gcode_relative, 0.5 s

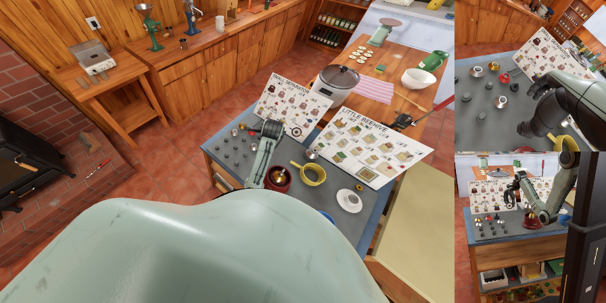R 600 94 191, -1 -1 -100, 100 6 -1, 69, tips 19 12 149, 31 100 150, 8 101 150, -13 48 79. Base. Camera 89 34 852, 45 26 -85, 50 -87 0

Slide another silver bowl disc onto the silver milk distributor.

G91 G1 X39.5 Y53.6 Z-78.7 A0.5 B-0.1 C3.4 S69.7
